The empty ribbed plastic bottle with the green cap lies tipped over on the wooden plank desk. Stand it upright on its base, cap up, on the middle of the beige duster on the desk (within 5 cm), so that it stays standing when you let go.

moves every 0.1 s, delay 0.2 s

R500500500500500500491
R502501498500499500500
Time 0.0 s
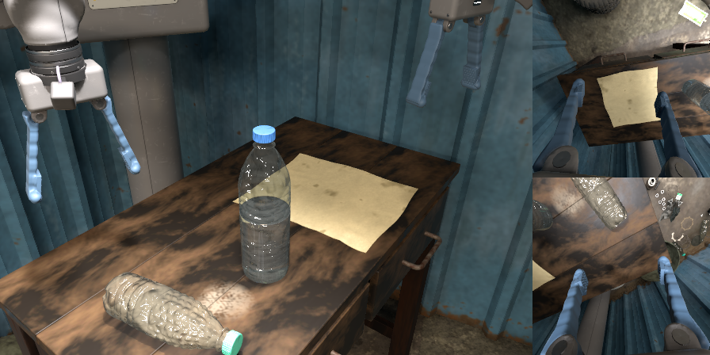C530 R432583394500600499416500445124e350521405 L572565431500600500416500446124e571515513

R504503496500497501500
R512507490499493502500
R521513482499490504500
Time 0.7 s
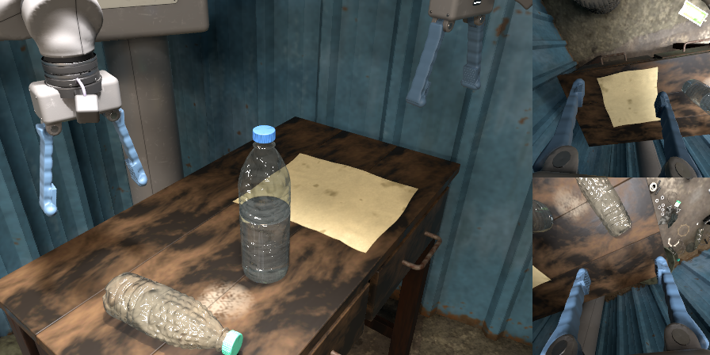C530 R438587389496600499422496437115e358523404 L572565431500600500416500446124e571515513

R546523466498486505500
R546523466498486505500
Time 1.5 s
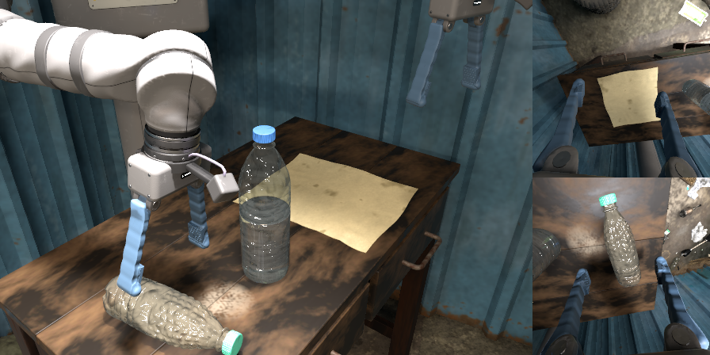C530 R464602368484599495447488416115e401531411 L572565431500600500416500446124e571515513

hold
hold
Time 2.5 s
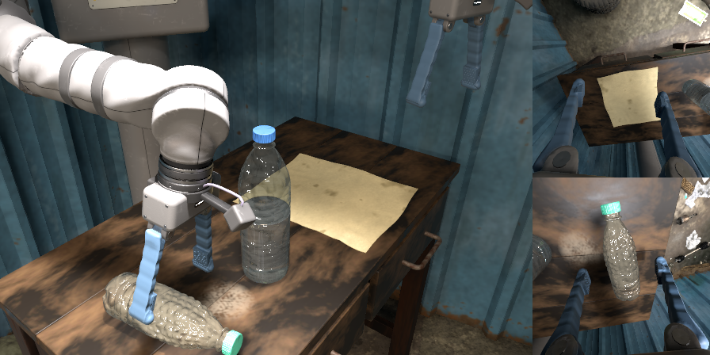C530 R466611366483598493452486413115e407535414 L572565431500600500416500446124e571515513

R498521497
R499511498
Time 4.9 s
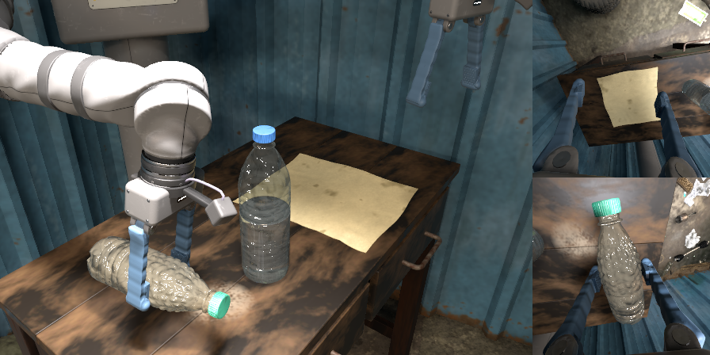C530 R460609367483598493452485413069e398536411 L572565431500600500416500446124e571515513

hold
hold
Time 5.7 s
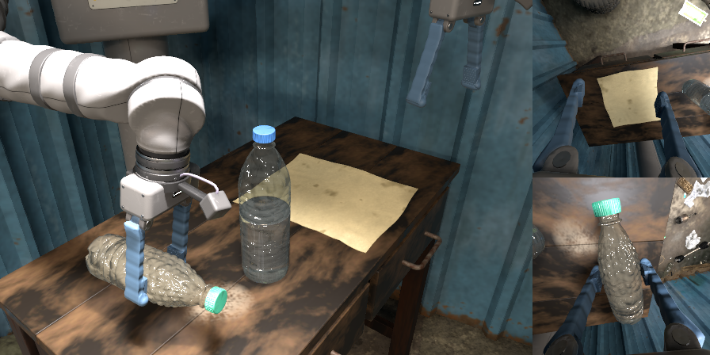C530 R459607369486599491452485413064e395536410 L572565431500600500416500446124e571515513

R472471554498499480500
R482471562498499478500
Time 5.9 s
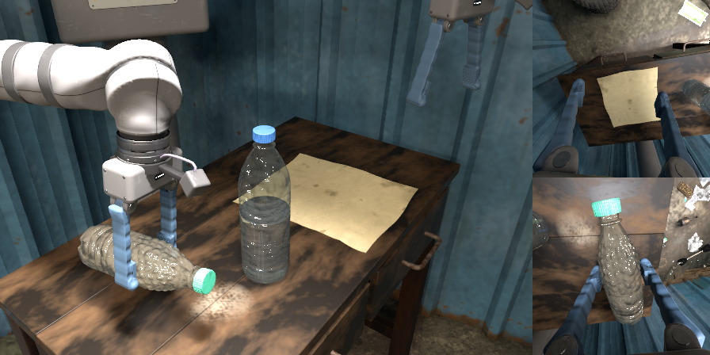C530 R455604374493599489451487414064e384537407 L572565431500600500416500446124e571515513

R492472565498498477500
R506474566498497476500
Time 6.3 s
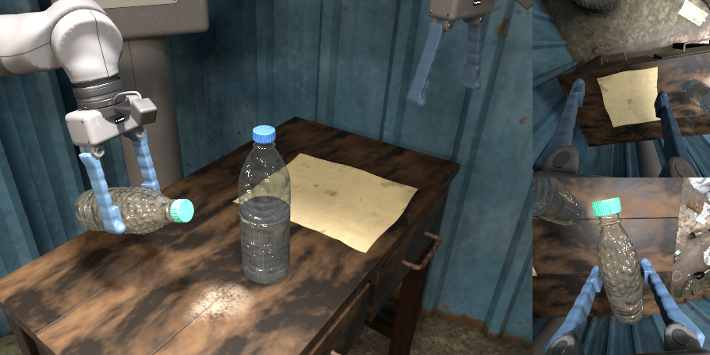C530 R449595393517597485450496413064e357538408 L572565431500600500416500446124e571515513

R536483562495496475500
R544486559495495475500
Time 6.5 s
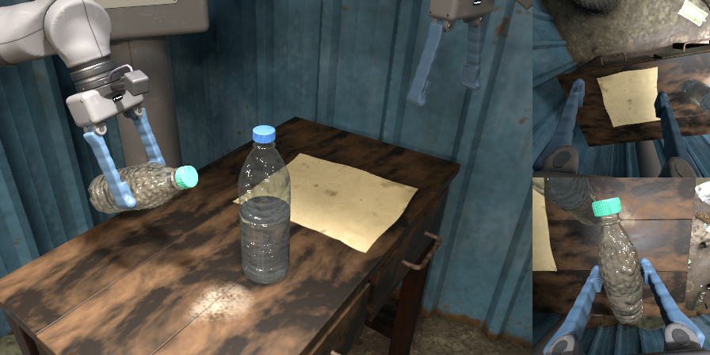C530 R452591404531594483452500412064e350540410 L572565431500600500416500446124e571515513

R550489556495495475500
R555491553494494476500
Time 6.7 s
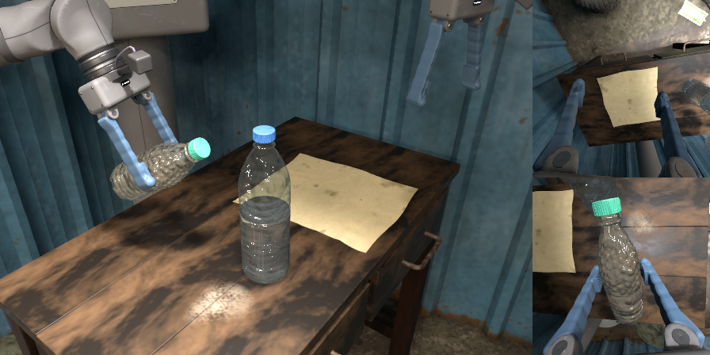C530 R458588414544588481454504411064e348545412 L572565431500600500416500446124e571515513

R558494549494494476500
R562496546493494477500
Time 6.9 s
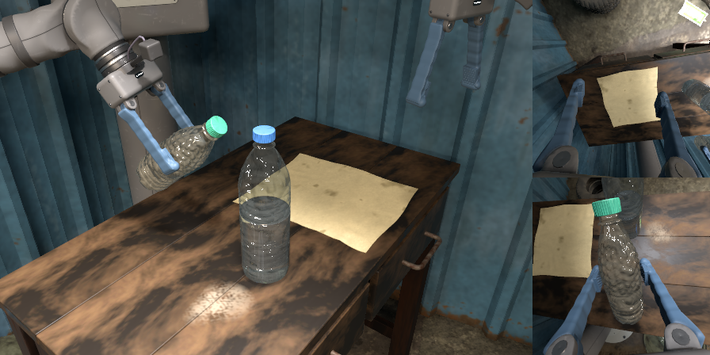C530 R467587423556580480457507410064e350551414 L572565431500600500416500446124e571515513

R564499543493494477500
R566501539493494478500
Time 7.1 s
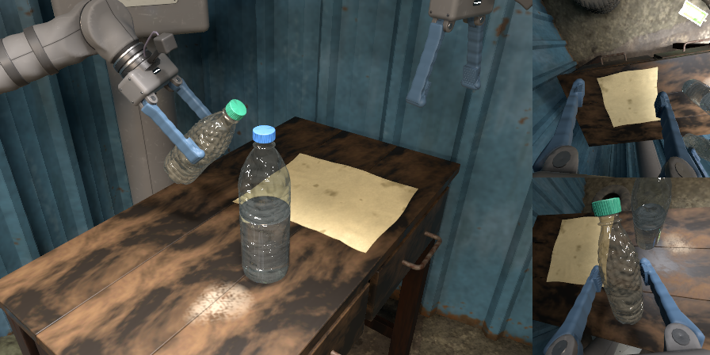C530 R476586431566572480462509408064e355558417 L572565431500600500416500446124e571515513

R567503536492494478500e534540533
R568506533492493478500e534534533
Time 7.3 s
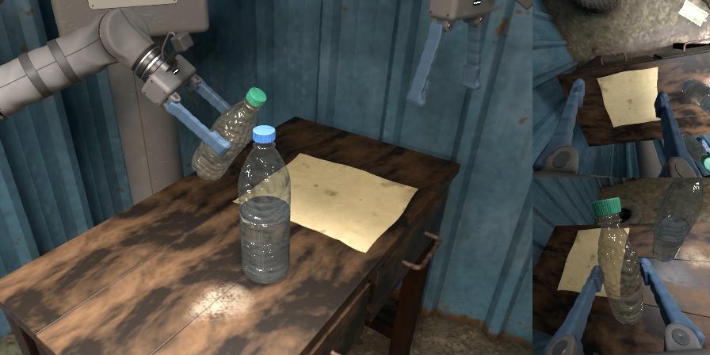C530 R487585438575562479466510407064e361566422 L572565431500600500416500446124e571515513

R569508530491493478500e534530532
R568512526491493479500e534527533
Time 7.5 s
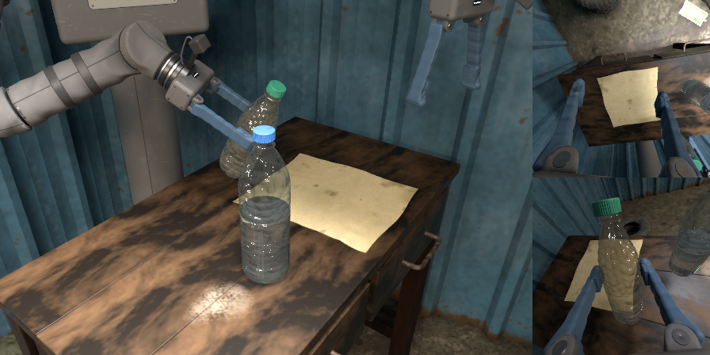C530 R498586443583552480470510405064e367573427 L572565431500600500416500446124e571515513

R566516523490493480500e534525535
R560520518491493481500e531523536
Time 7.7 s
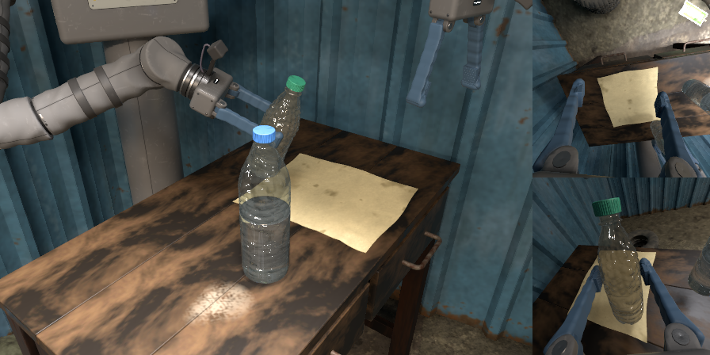C530 R509587448589541481475509404064e373578432 L572565431500600500416500446124e571515513

R552523514491494483500e527522538
R540524509492495486500
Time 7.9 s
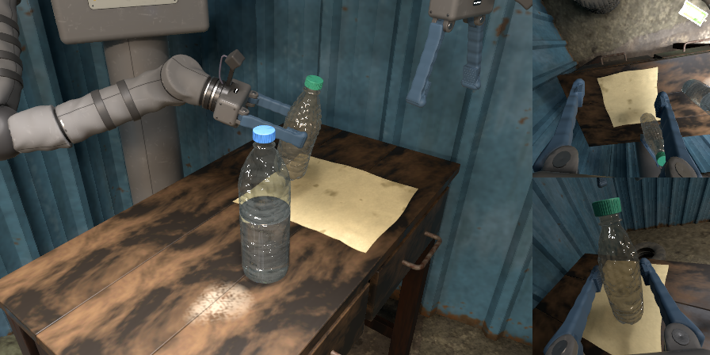C530 R520589451594529482479507402064e379582437 L572565431500600500416500446124e571515513

R528524506494496489500
R516522503496497494500
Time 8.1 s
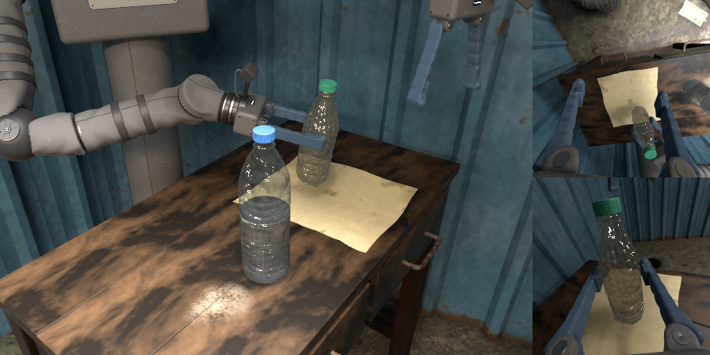C530 R529592453597519484483504401064e384586443 L572565431500600500416500446124e571515513

R508518501
R503512500
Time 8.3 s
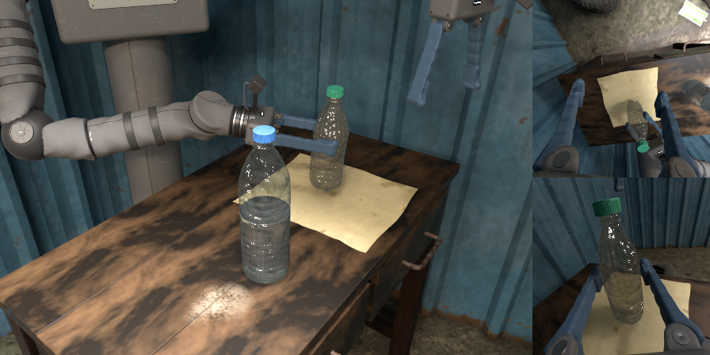C530 R534596455598513486486501401064e387589449 L572565431500600500416500446124e571515513

hold
hold
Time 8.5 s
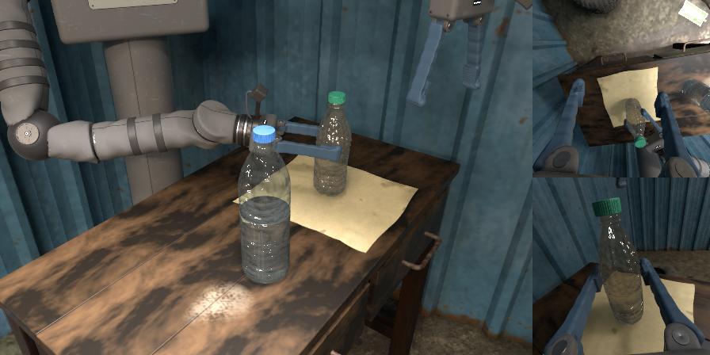C530 R535599455598511487487500401064e387591453 L572565431500600500416500446124e571515513

hold
hold
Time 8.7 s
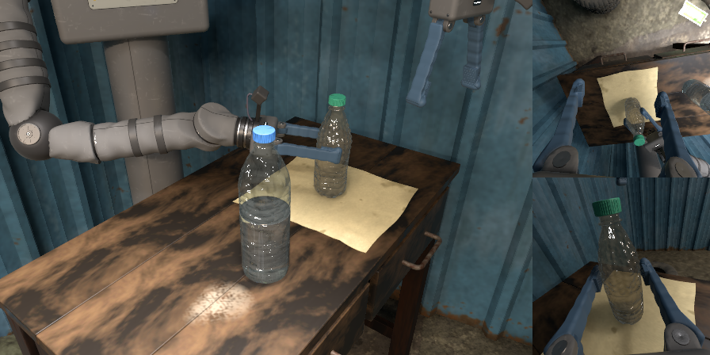C530 R535600455598511487487500401064e388591454 L572565431500600500416500446124e571515513

hold
R500502499
R500504499
R500506499
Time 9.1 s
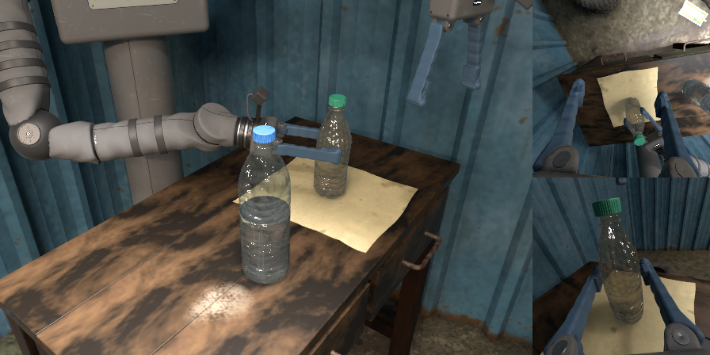C530 R535600455598511487487500401064e388591454 L572565431500600500416500446124e571515513

R500507500
R500507501
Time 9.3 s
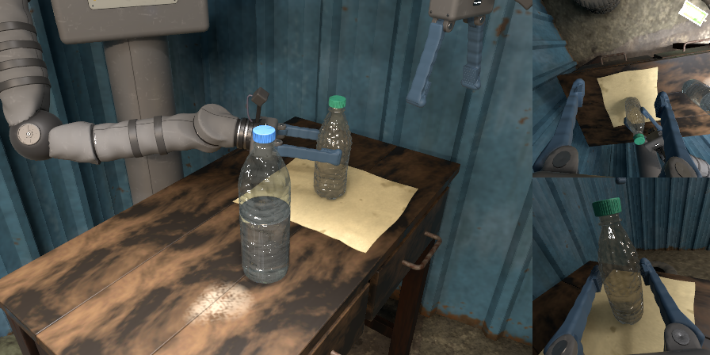C530 R535601455598512487487500401064e388591454 L572565431500600500416500446124e571515513

R500507501
R500500500
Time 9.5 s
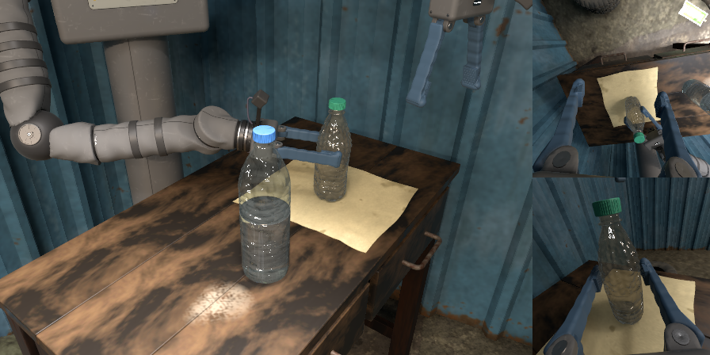C530 R535602454598511487487500401064e387592455 L572565431500600500416500446124e571515513

hold
hold
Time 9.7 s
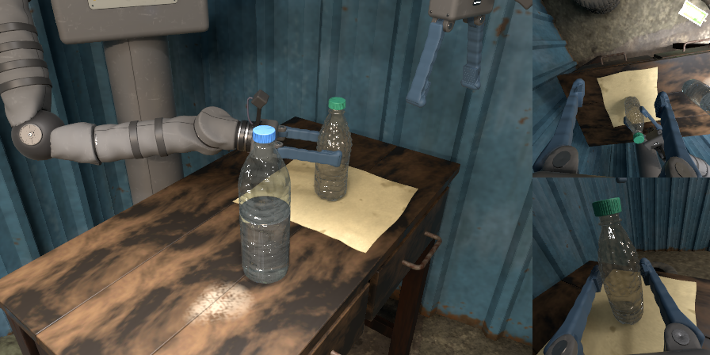C530 R535601455599511487487500401064e388592455 L572565431500600500416500446124e571515513

hold
hold
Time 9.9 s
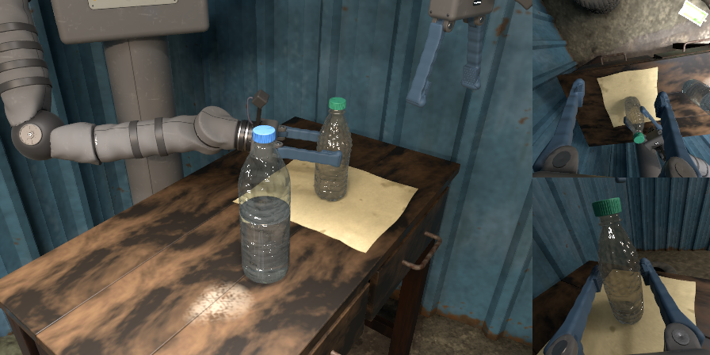C530 R535601455598511487487500401064e388592455 L572565431500600500416500446124e571515513

hold
R500500500500500500530
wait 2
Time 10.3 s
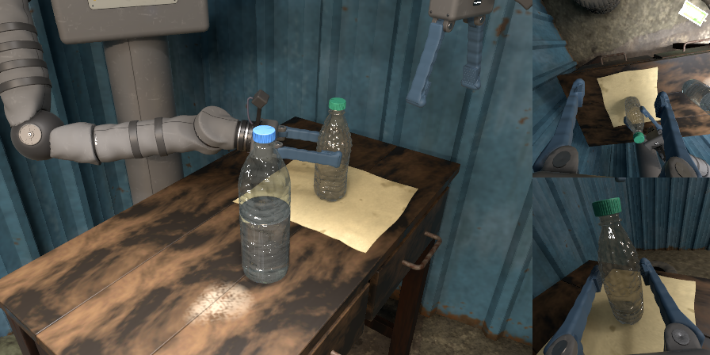C530 R535602455598511487487500401064e388592455 L572565431500600500416500446124e571515513

hold
hold
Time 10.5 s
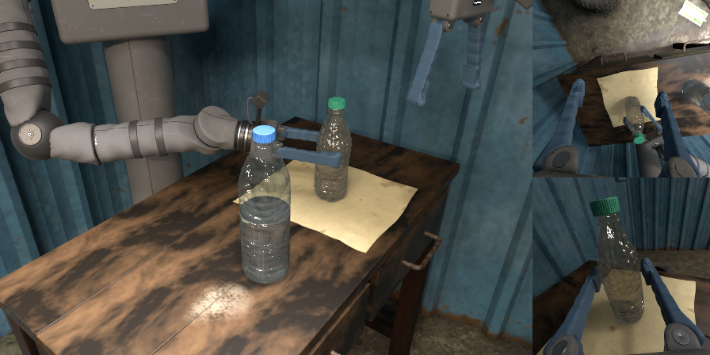C530 R535602455598511487487500401080e388592455 L572565431500600500416500446124e571515513

hold
R500500500500500500529
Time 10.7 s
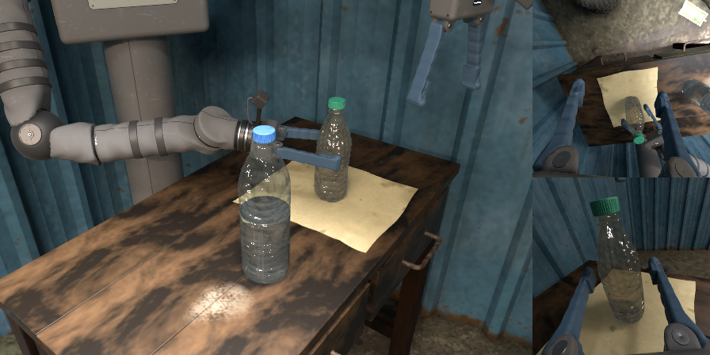C530 R535602455598511487487500401094e388592455 L572565431500600500416500446124e571515513

R497500501
R492499501
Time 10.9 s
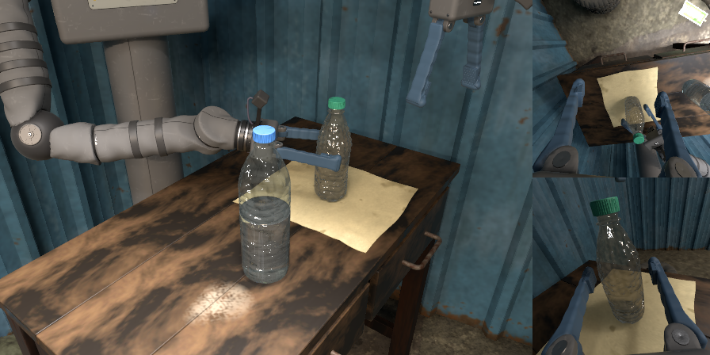C530 R535602455598511487487500401100e388592455 L572565431500600500416500446124e571515513

R482497502
R472494504
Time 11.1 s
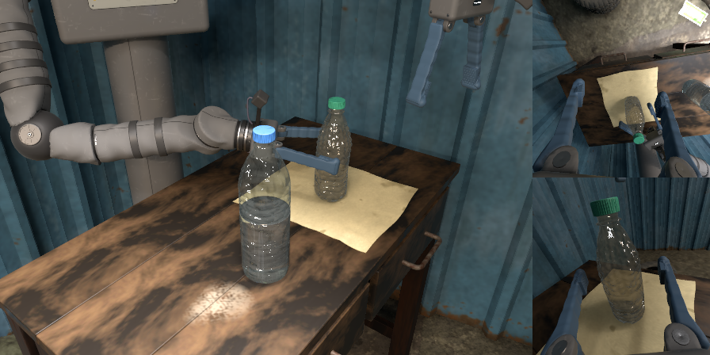C530 R535602455598511487487500401123e387592455 L572565431500600500416500446124e571515513

R461490505
R452484506
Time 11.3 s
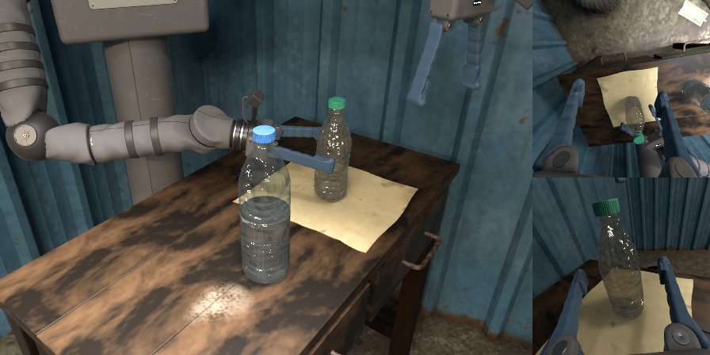C530 R532601455598512487487500401123e385592455 L572565431500600500416500446124e571515513

R449478506
R450472506e455493485
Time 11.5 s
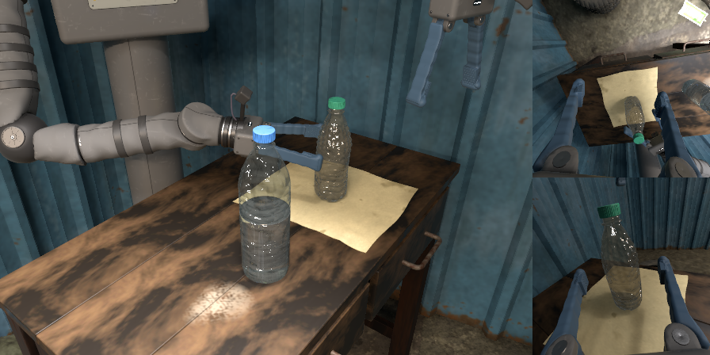C530 R525599456598512487486500401123e380593454 L572565431500600500416500446124e571515513

R459473505e464491486
R471477504e475492488
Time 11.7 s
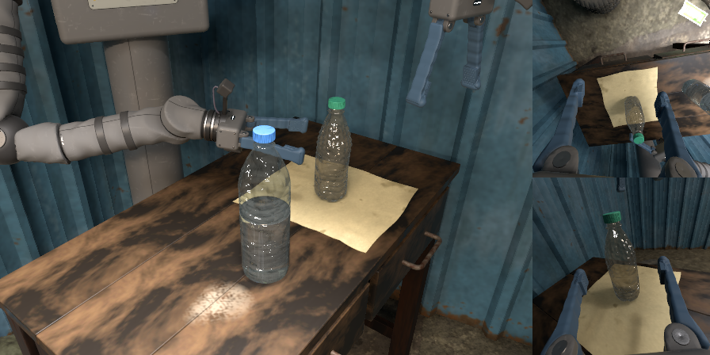C530 R516596457598512486486500401123e372592452 L572565431500600500416500446124e571515513

R483485503
hold
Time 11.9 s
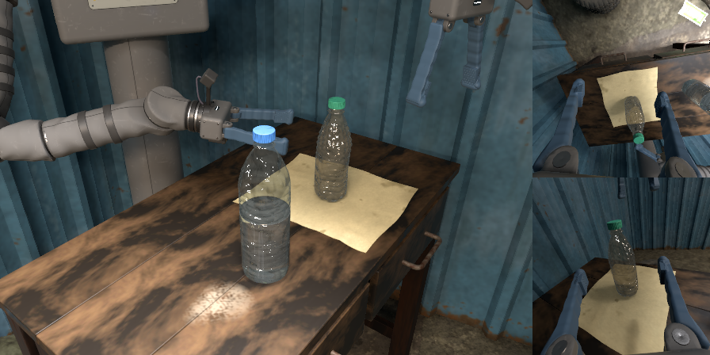C530 R509591458598512487486500401123e365591449 L572565431500600500416500446124e571515513

R497497500
hold
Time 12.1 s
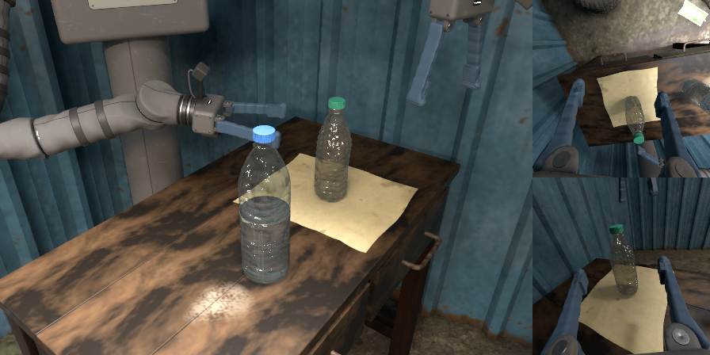C530 R507589458598512487486500401123e362590448 L572565431500600500416500446124e571515513

hold
hold
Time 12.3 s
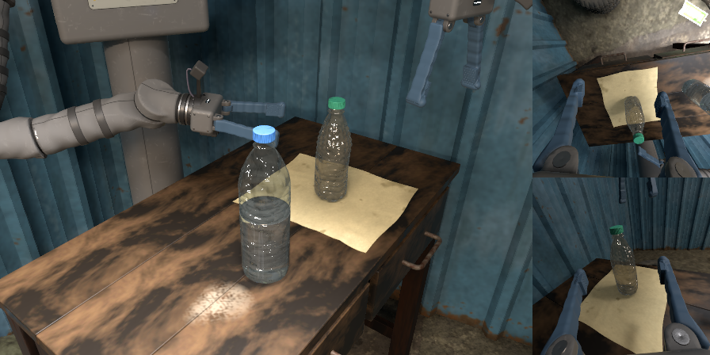C530 R506589458598512487486500401123e361590448 L572565431500600500416500446124e571515513

hold
hold
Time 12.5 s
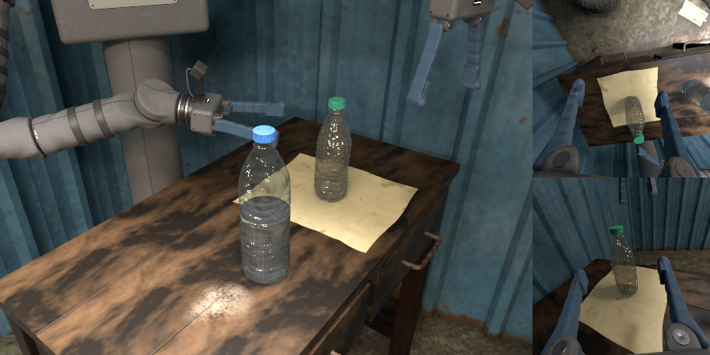C530 R506588458598511487487500401123e361590448 L572565431500600500416500446124e571515513

hold
hold
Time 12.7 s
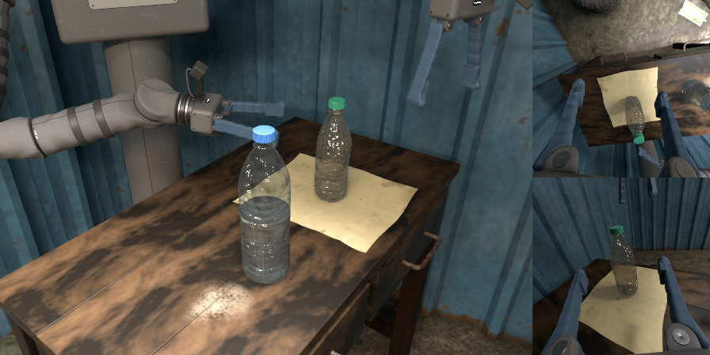C530 R506588458598511487487500401123e361590448 L572565431500600500416500446124e571515513

hold
hold
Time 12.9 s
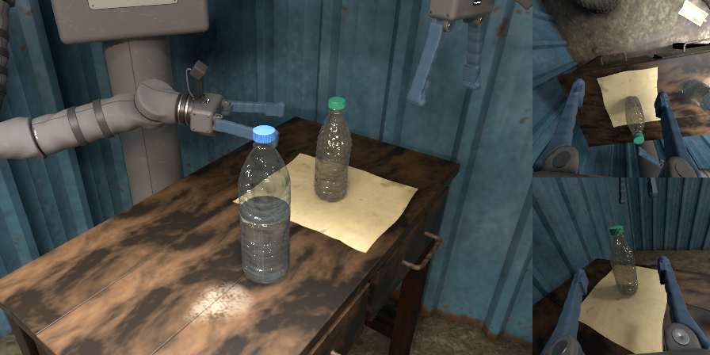C530 R506588458598511487487500401123e361590448 L572565431500600500416500446124e571515513

done
